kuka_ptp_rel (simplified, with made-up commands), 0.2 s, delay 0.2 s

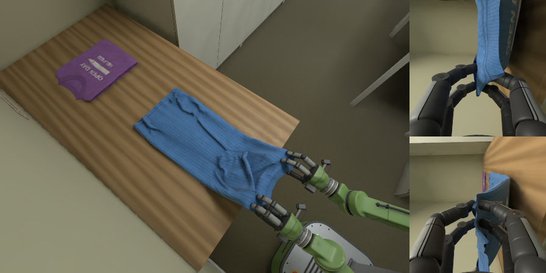R joints -21 -13 7 95 87 21 83, 598 -87 866, 100 4 -4, -4 0 -100, 0, tips 19 -9 144, 18 7 143, -18 8 144, -18 -8 144. L joints -21 -17 12 93 -83 -28 98, 590 108 865, 100 4 -4, -4 0 -100, 0, tips 18 8 144, 18 -6 144, -18 -8 144, -18 8 144. Torso joints 669. Base. Camera 672 289 1576, 26 -32 -91, -76 -65 1

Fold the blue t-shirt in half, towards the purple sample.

R: PTP_REL {A1 0.16, A2 -3.99, A3 8.16, A4 -1.36, A5 14.15, A6 2.27, A7 -15.47}
R: GRIP(0.0)
L: PTP_REL {A1 0.14, A2 -3.32, A3 6.62, A4 -0.27, A5 13.00, A6 -1.78, A7 -12.46}
